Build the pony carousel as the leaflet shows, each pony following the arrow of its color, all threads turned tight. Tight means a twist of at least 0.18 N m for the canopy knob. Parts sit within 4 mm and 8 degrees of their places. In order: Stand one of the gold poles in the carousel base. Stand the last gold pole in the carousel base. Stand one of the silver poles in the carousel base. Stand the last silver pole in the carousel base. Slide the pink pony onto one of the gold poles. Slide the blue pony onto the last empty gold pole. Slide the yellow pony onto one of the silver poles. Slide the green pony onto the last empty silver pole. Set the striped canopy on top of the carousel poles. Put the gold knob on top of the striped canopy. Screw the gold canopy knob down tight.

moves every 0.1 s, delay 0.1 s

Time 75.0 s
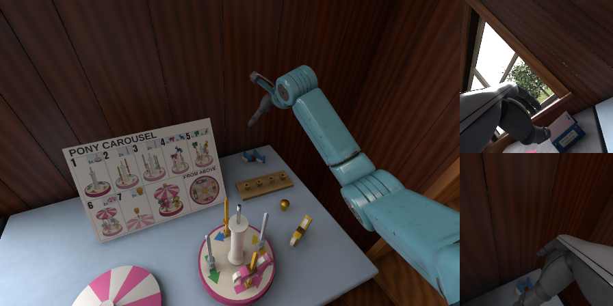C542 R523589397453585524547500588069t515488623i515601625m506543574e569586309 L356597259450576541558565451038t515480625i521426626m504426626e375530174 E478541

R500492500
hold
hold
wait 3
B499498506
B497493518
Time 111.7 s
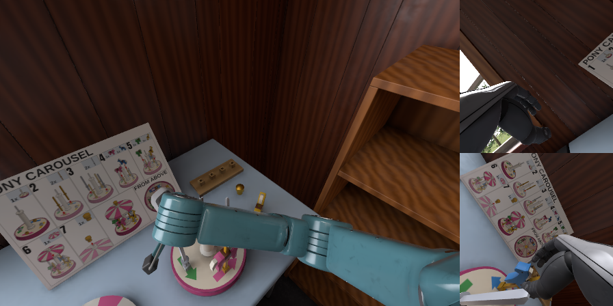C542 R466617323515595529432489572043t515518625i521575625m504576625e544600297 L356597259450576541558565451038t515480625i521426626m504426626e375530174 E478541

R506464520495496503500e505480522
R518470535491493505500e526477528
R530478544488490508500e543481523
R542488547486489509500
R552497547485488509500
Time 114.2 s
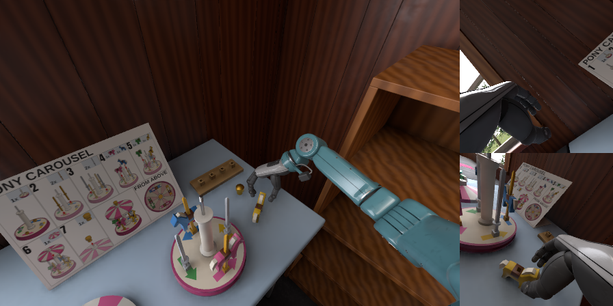C542 R526644355488595473408500540043t515518625i521575625m504576625e583594297 L356597259450576541558565451038t515480625i521426626m504426626e375531174 E478541

R499511497
hold
hold
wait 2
Rt500505500i500497500m500497500
Rt500507500i500495500m500495500
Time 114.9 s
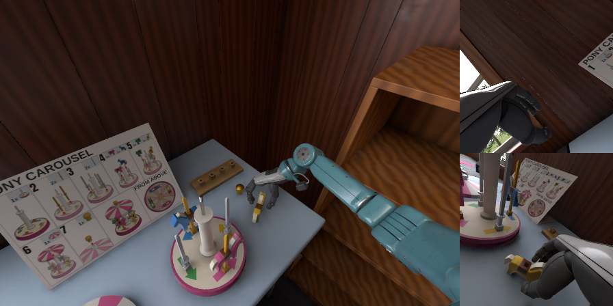C542 R525649354488596473408500540043t515518625i521575625m504576625e582596295 L356597259450576541558565451038t515480625i521426626m504426626e375531174 E478541

Ri500495500m500495500
Rt500505500i500495500m500495500
Rt500505500i500495500m500495500
Ri500495500m500495500
Rt500505500i500495500m500495500
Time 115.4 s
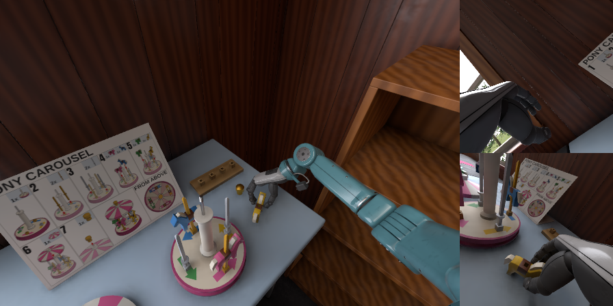C542 R525649354488596473408500540027t515526625i521568626m504568625e582595295 L356597259450576541558565451038t515480625i521426626m504426626e375531174 E478541

Rt500505500i500494500m500495500
Rt500505500i500494500m500495500
Rt500500499i500499500m500494500
Rt500505498i500497499m500499499
Rt501512497i499494498m501498499
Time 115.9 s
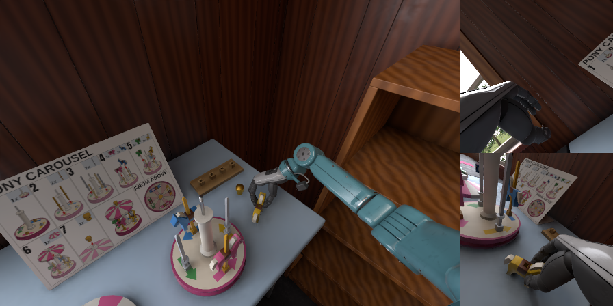C542 R525649354488596473408500540017t515530625i521562626m504562626e582596295 L356597259450576541558565451038t515480625i521426626m504426626e375531174 E478541

R500500500t501518495i499490497m501497498
Rm501495498
R500498500t501516495i500489496m500494497
R500491500
R499482500500499500500i499489496
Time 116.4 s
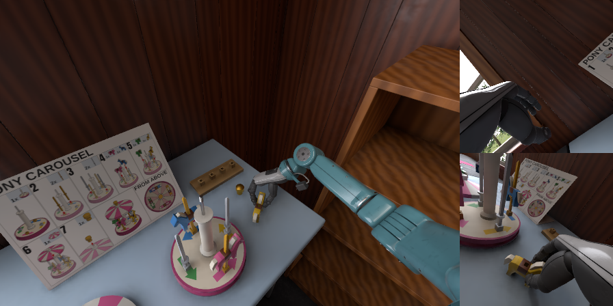C542 R525649354488596473408500540015t515532624i521562626m504562625e583595295 L356597259450576541558565451038t515480625i521426626m504426626e375531174 E478541

R497469498500495500500
R493457494500489500500
R487447490500482500500
R481442487499476500500
R476441483499471500500
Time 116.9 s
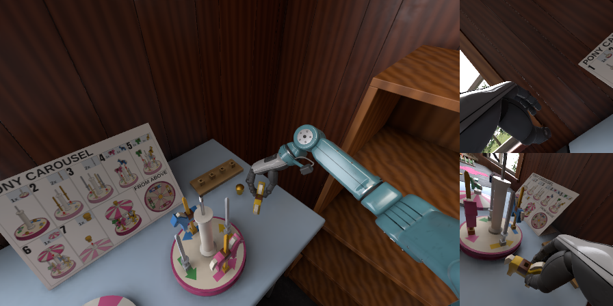C542 R522631351492596472404500526015t515532624i521561625m504562625e584591300 L356597259450576541558565451038t515480625i521426626m504426626e375531174 E478541

R472442480499467500500
R469446477500464501500
R466451476500463501500e464468529
R466460477499466500500e468462527
R469470479499470499500e470463522
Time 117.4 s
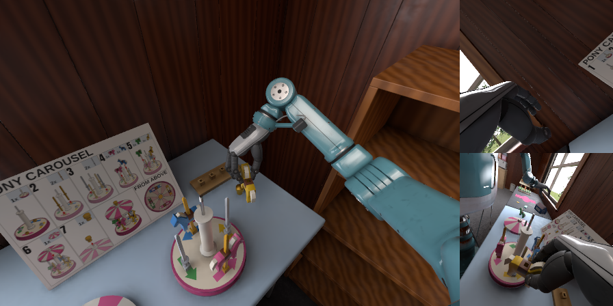C542 R508602341509596473405500468015t515532624i521561625m504562625e569578314 L356597259450576541558565451038t515480625i521426626m504426626e375531174 E478541

R473482481499475500500e472473514
R477491484500481501500e476482508
R484502489500489501500e486490504
R491511494e495495502
R497515499499499500500e501499500
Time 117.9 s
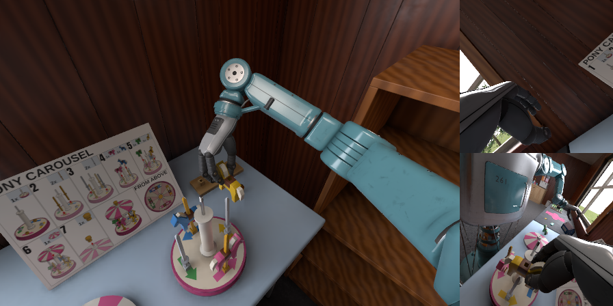C542 R496594332520596478426500433015t515532624i521561625m504562625e557565321 L356597259450576541558565451038t515480625i521426626m504426626e375531174 E478541

R500514500e502500500
R500509500
hold
hold
hold
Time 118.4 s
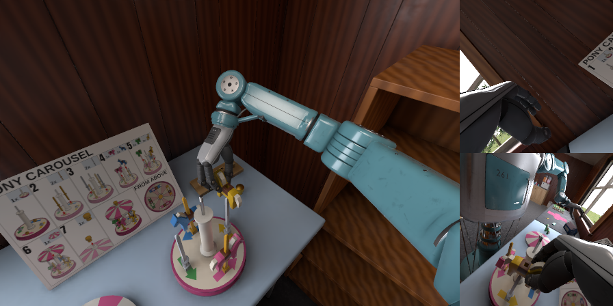C542 R495599332520595478426500432015t515532624i521561625m504562625e557565321 L356597259450576541558565451038t515480625i521426626m504426626e375531174 E478541

R500501500
R499504500
R499506499500500499500
R499506499499500499500
R500505500
R500506500
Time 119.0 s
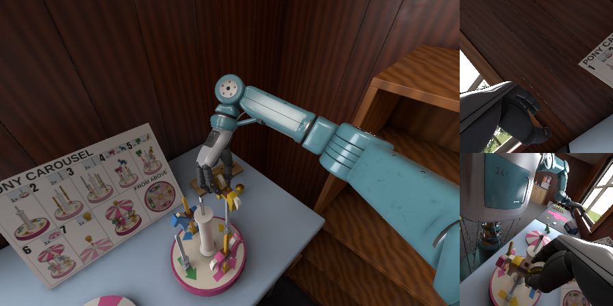C542 R494602331520595477426499433015t515532624i521561625m504562625e556566321 L356597259450576541558565451038t515480625i521426626m504426626e375531174 E478541

R500506500
R500506500
R500506500
R500506500
R500506500
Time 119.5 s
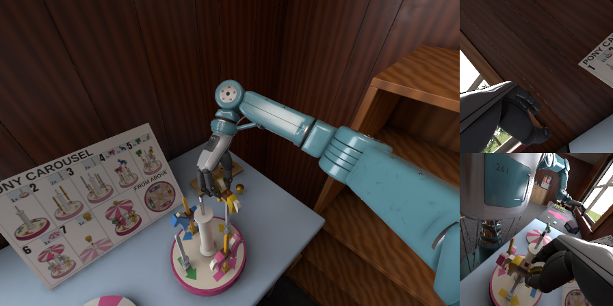C542 R494605331521595477426500432015t515532624i521561625m504562625e556567320 L356597259450576541558565451038t515480625i521426626m504426626e375531174 E478541

R500506500
R500506500
R500504500
hold
hold
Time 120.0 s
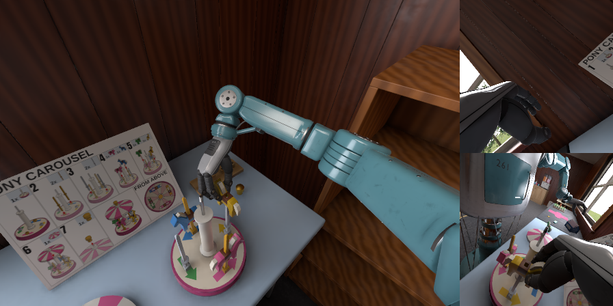C542 R494607331521595477426499433015t515532624i521561625m504562625e556569320 L356597259450576541558565451038t515480625i521426626m504426626e375531174 E478541

hold
R500509500
R500520500
R500533500
R500541500
R500543500
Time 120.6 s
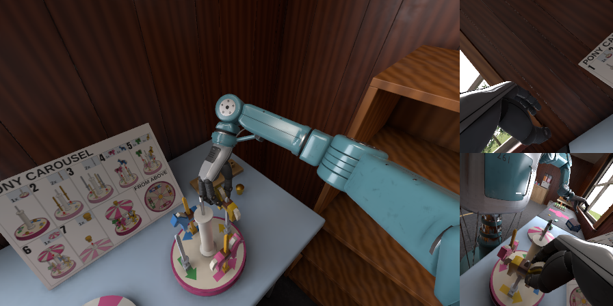C542 R494615332521595477426499433015t515532624i521561625m504562625e555572319 L356597259450576541558565451038t515480625i521426626m504426626e375531174 E478541

R501541500500499499500
R500532500
R500521500500500500500
R500510500
hold
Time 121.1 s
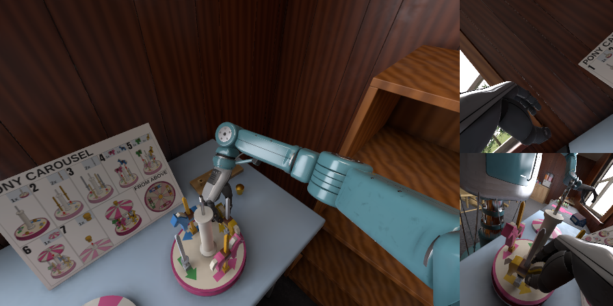C542 R495633331521595476427500432015t515532624i521561625m504562625e551578315 L356597259450576541558565451038t515480625i521426626m504426626e375531174 E478541

hold
Rm500496499
hold
Rt501508498i500495498m500498499
Rt501500500i500499500m500499500
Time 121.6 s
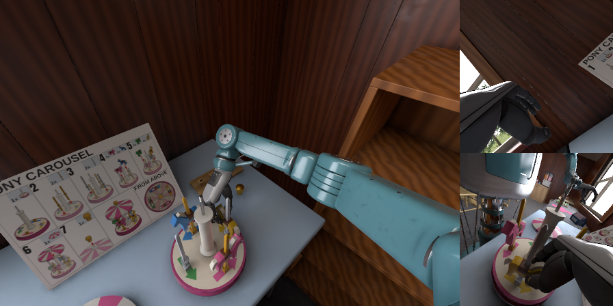C542 R495634331521595477427500432015t515532624i521561625m504562625e551579315 L356597259450576541558565451038t515480625i521426626m504426626e375531174 E478541

Rt500499500i500501500m500501500
Rt500499500i500501500m500501500
Rt500498500i500502500m500502500
Rt500498500i500503500m500503500
Rt500492500i500508500m500508500
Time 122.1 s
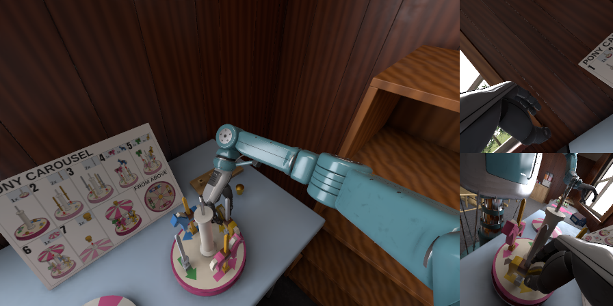C542 R495634331521595477427500432020t515529625i521564626m504564626e551578315 L356597259450576541558565451038t515480625i521426626m504426626e375531174 E478541

Rt500490500i500511500m500511500
hold
hold
hold
hold
hold
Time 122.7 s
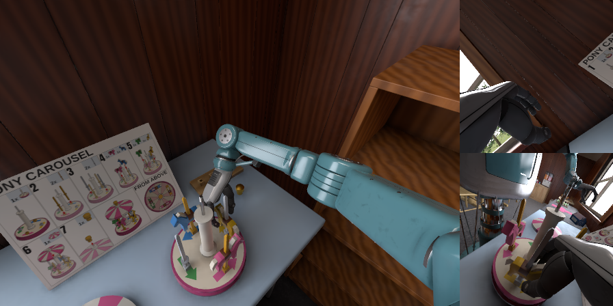C542 R495634331521595477427500432042t515519625i521576626m504576626e551578315 L356597259450576541558565451038t515480625i521426626m504426626e375531174 E478541

hold
hold
hold
R500499500
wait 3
R499496502
R497488503
R495479505e498488506
R494474506
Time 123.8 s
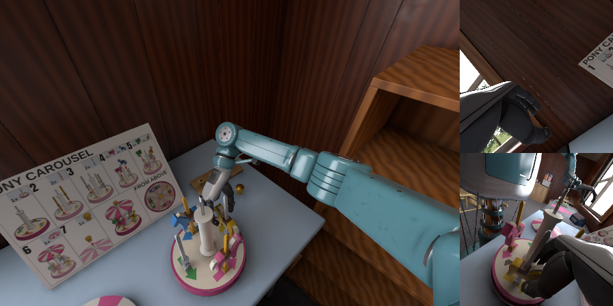C542 R494632332521595476427500432042t515519625i521576626m504576626e551577316 L356597259450576541558565451038t515480625i521426626m504426626e375531174 E478541

R494469507
R492464508500501500500
R487458509501505501500
R482451509503510503500
R475450507506519504500
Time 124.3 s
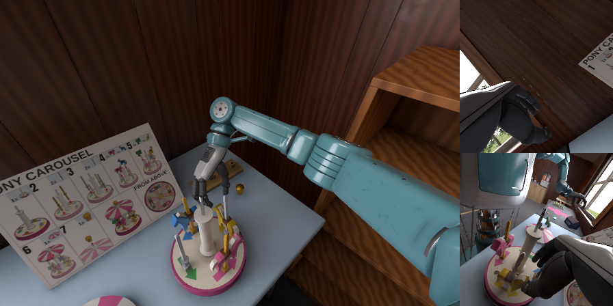C542 R490614336520595477425500434042t515519625i521576626m504576626e549569319 L356597259450576541558565451038t515480625i521426626m504426626e375531174 E478541

R467456505510529505500e519488505
R462469501513536506500
R461484497515539505500
R462497493515539503500
R464506491514536502500
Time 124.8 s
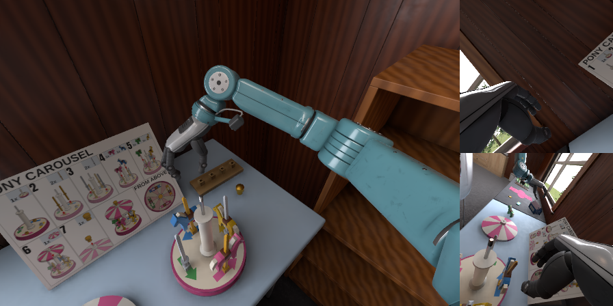C542 R472595338504599490402502480042t515519625i521576626m504576626e556564321 L356597259450576541558565451038t515480625i521426626m504426626e375530174 E478541

R463514490514535500500
R462522490514536497500
R460528489514536496500
R460533489513535494500
R464534490511530494500
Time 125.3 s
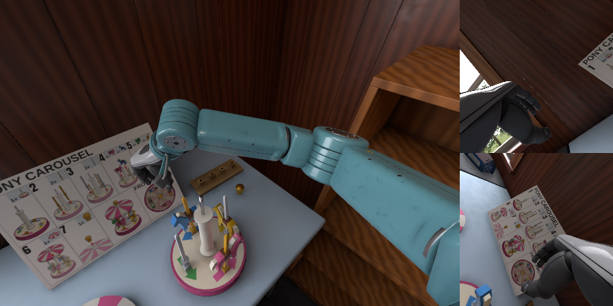C542 R453603334507599512410501544042t515519625i521576626m504576626e543567319 L356597259450576541558565451038t515480625i521426626m504426626e375530174 E478541

R471532491509523494500
R479528493506516496500
R487522495504509497500e476499487
R494515497e489494496
R498506500
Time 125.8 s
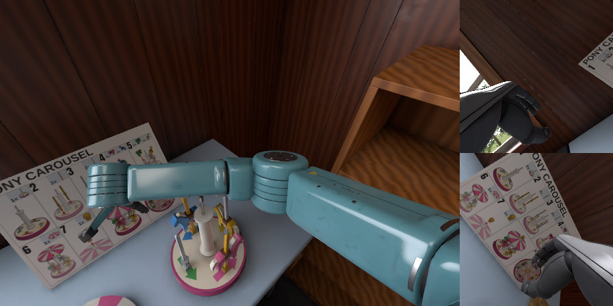C542 R440618331522596519432500574042t515519625i521576626m504576626e520571310 L356597259450576541558565451038t515480625i521426626m504426626e375530174 E478541

hold
R500500500
hold
B500500501
B498501506
B494503517
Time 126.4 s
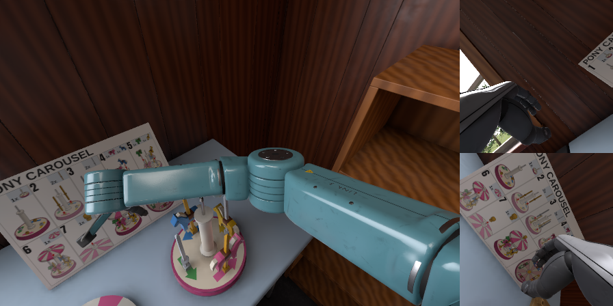C542 R439619331522595520432500574042t515519625i521576626m504576626e519570309 L356597259450576541558565451038t515480625i521426626m504426626e375530174 E478541

B490506530
B486508541
B483509551
B480511560
B477512567
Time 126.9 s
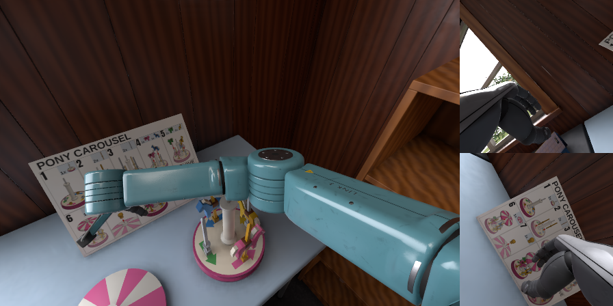C542 R439619330522595520432500574042t515519625i521576626m504576626e521570310 L356597259450576541558565451038t515480625i521426626m504426626e374530178 E478541

B475513573
B474513576
B474513577
B474513576
B475513574
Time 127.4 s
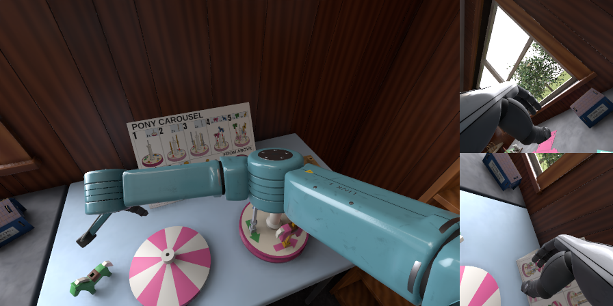C542 R439619331522595520433500574042t515519625i521576626m504576626e522570310 L356597259450576541558565451038t515480625i521426626m504426626e374530179 E478541

B477512569
B479511562
B482509553
B486508544
B489506533
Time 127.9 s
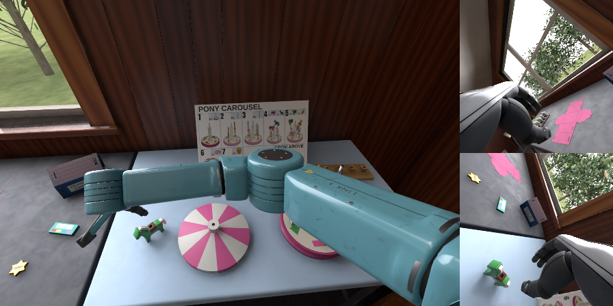C542 R439619331522595520433500574042t515519625i521576626m504576626e520570310 L356597259450576542558565451038t515480625i521426626m504426626e374530177 E478541

B493504521
B497502509
hold
hold
R501509501 B500500500
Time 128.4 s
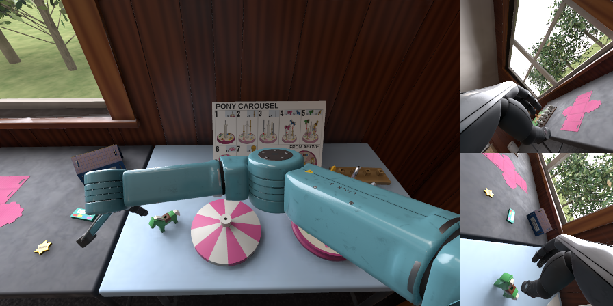C542 R439619331522595520433500574042t515519625i521576626m504576626e519570309 L356597259450576541558565451038t515480625i521426626m504426626e375530174 E478541

R502518501500501500500
R504528503
R505532505500501500500
R505528505500501500500
R504519504500501501500
